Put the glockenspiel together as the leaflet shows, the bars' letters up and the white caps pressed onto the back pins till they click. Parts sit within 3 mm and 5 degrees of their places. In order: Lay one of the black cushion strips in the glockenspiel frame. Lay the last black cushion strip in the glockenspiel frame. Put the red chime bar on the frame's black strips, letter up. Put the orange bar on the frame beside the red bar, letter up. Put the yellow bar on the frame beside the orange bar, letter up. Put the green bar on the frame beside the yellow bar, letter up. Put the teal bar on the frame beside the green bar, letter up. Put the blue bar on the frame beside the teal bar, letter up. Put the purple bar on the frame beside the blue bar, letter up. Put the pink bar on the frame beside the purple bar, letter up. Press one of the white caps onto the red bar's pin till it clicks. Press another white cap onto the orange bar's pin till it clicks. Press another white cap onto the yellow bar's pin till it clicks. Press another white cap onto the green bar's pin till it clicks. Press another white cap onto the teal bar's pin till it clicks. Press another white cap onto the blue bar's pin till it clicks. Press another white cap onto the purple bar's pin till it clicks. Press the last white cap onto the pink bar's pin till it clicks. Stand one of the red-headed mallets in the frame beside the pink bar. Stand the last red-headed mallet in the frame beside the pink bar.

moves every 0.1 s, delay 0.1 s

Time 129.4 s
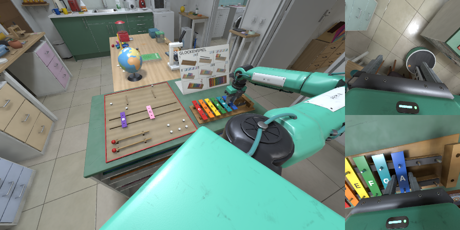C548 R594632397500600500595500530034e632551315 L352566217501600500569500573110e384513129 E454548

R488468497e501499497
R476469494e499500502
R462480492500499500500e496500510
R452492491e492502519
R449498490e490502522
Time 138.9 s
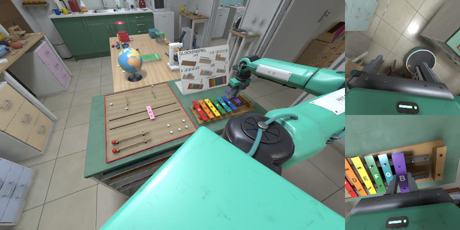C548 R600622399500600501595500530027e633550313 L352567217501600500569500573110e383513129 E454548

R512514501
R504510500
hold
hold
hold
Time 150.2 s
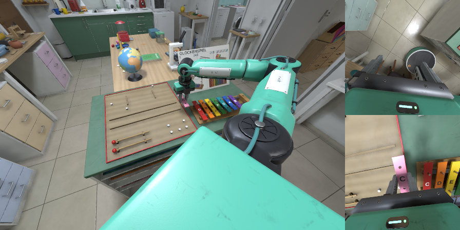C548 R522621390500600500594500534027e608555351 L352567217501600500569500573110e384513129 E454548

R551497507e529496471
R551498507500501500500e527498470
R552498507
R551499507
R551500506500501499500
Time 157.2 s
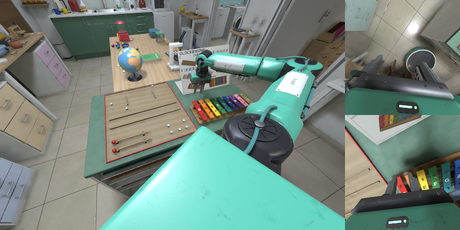C548 R540620408501600500600499509031e610554349 L352567217501600500569500573110e384513129 E454548

hold
hold
hold
R501500500
hold
R501499499
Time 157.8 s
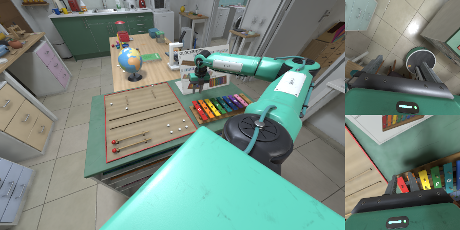C548 R540620408501600500600499509031e610554349 L352567217501600500569500573110e384513129 E454548

hold
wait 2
B499499504
B496495515
B492489530
B489484544
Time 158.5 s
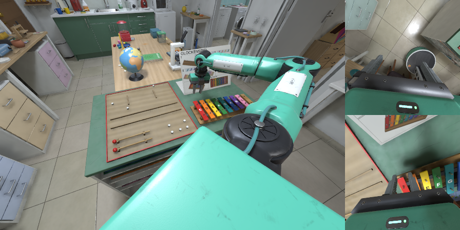C548 R540620408501600500600499509031e610554350 L352567217501600500569500573110e387513127 E454548

B487480555
B485477563
B483476569
B484477568
B485478563
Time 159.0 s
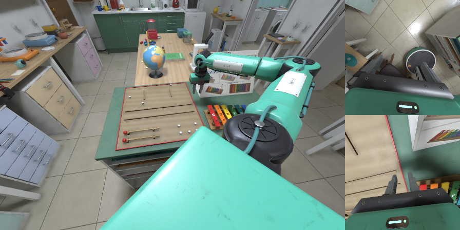C548 R540620408501600500600499509031e609554351 L352567217501600500569500573110e388513126 E454548

B487480554
B490485542
B493490529
B496496513
hold
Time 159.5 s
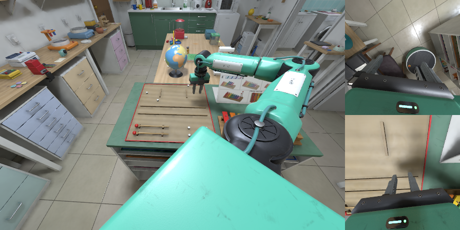C548 R539620408501600500600499509031e610554349 L352567217501600500569500573110e384513129 E454548

hold
hold
hold
hold
hold
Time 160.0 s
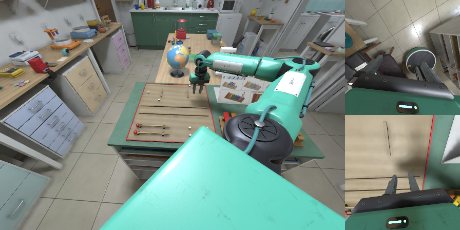C548 R540620408501600500600499509031e611554349 L352567217501600500569500573110e384513129 E454548

hold
R489498503500501500500
R477498507
R468499509500502500500
R462499511500503500500
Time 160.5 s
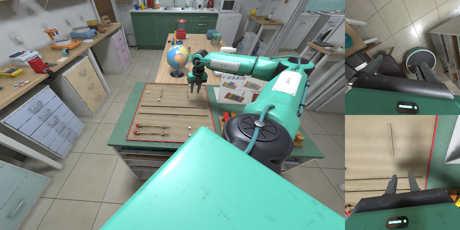C548 R533620410501600500600499508031e604556355 L352567217501600500569500573110e384513129 E454548

R457499513500503500500
R454499515501503500500
R453501515501504500500
R453503514500504501500
R453505514500503501500e457505520
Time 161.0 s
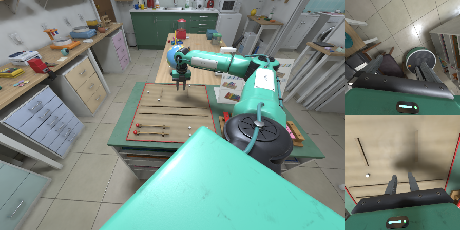C548 R508620418501600500600499501031e583561368 L352567217501600500569500573110e384513129 E454548

R453506515501503500500e453504519
R453506515501503500500
R453506514501503500500
R454507514501503501500
R454508514501503501500
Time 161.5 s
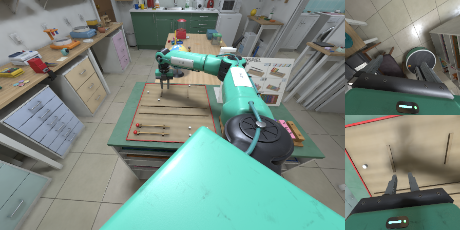C548 R482624427501600500600499495031e557564376 L352567216501600500569500573110e384513129 E454548

R454507515501504500500
R455507514501504500500
R461508513501503501500
R468509511501502501500
R480513506
